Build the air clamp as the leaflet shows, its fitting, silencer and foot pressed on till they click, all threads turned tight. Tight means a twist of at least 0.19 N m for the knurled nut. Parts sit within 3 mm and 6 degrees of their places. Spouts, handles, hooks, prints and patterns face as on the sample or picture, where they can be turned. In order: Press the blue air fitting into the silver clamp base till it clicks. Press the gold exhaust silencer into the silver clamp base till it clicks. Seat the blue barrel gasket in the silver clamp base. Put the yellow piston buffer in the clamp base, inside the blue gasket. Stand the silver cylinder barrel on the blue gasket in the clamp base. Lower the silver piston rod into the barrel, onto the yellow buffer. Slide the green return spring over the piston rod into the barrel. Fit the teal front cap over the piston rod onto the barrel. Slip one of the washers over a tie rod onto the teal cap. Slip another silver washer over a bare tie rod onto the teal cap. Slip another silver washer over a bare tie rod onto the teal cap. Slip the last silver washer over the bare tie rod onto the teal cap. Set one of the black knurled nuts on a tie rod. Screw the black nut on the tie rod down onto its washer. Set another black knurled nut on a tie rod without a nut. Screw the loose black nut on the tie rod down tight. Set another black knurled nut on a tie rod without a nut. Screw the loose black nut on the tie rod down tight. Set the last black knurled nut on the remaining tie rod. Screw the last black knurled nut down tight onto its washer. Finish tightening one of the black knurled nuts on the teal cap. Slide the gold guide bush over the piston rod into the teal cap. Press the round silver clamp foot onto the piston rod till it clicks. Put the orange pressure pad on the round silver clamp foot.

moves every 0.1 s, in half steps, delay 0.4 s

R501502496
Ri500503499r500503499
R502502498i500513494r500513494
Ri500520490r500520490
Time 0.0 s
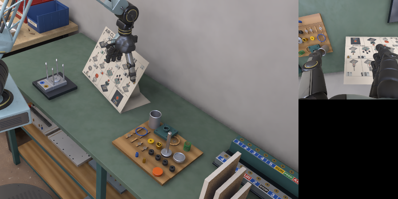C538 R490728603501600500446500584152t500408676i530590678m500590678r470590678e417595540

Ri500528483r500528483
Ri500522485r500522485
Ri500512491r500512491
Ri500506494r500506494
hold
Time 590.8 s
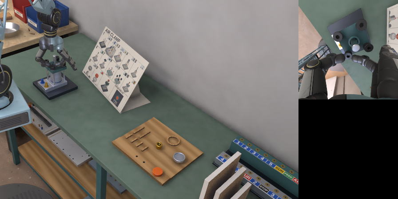C538 R401754634499600499597501526016t500480659i530604673m500519661r470607670e380590566

R504502499500528500500r500496501
R504502499500522500500
hold
hold
Rt500517489i500503498m500472482
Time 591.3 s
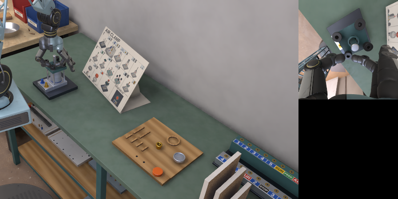C538 R401754634499600500598501520016t500479659i530603673m500519661r470597675e380590566

Rt500505497i500501499m500491496
Rt500499500i500501500m500500501
Rm500501500
R503502496500502500500t500499500m500502500
Rt500498500
Rt500496500i500504498m500504500r500506497
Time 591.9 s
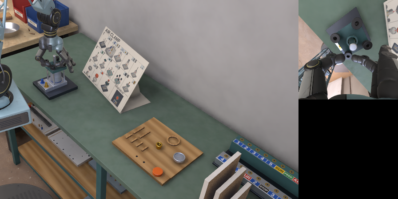C538 R401754634499600500599501514016t500479659i530602674m500519661r470594676e380590566

Rt500495499i500513492m500505499r500518491
Rm500503499r500519490
Rt500498499i500515489r500521487
Ri500514489r500514489
Ri500510492r500510492
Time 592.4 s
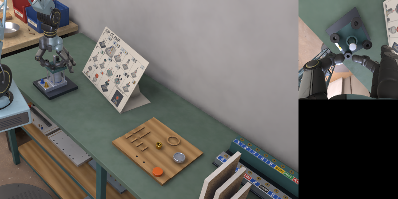C538 R401754633500600500599500513020t500477659i530604673m500521661r470595676e380590566

Rr500504496
Ri500505496r500505496
Rr500505496
hold
Ri500505496r500501499
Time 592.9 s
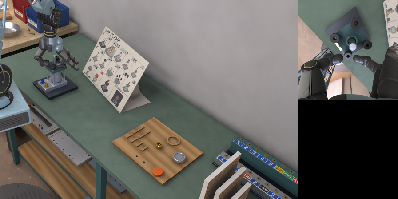C538 R401754633500600500599500513027t500474658i530617663m500524660r470620661e380590566

Rr500501499
R504492499r500502498
R504478499
R502458500500490500500
R498440502500476500500
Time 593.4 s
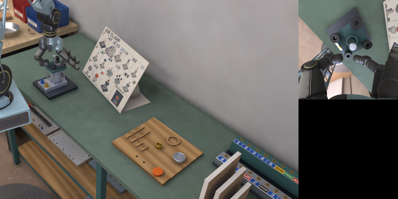C538 R401754633500600500599500513027t500473658i530623659m500524660r470623658e380590566

R497440505500458500500
R494454509500446500500
R494474511498438502500
R491486513498436502500
R494492511500436502500
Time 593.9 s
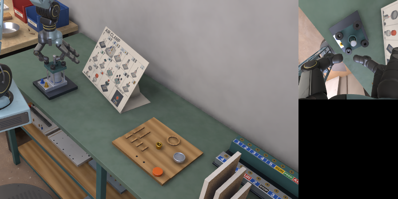C538 R400745634500600501597500523027t500473658i530624657m500524660r470623659e377588559

R494498509500438500500
R494502507500438500500
R492506509500436500500
R492506511500436502500
R492508511500436502500e504512548
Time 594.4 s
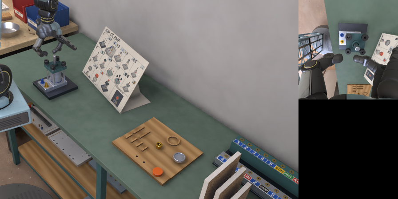C538 R398739637500600500571501571027t500473658i530624657m500524660r470623659e376586555

R494510509500436502500
R492510509500436500500
R494510509500438500500
R492512509502438500500
R492516509502436502500
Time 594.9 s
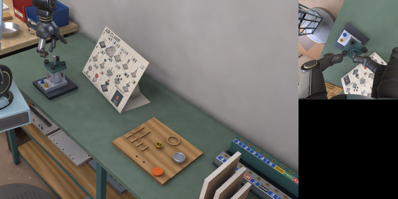C538 R395740640500600499521501598027t500473658i530624657m500524660r470623659e377587557

R492518509500436502500
R494522509500440500500
R494526509500444500500
R495528505500458500500
R500526502500476500500
